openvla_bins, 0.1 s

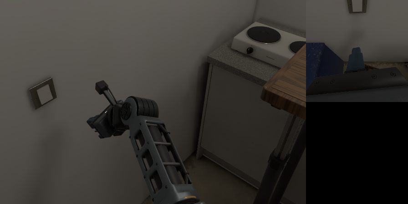R -169 59 900, -62 15 77, 55 -61 57, 0. Camera 1847, 1 -76 -65

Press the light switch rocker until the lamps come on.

114 125 141 132 124 136 0
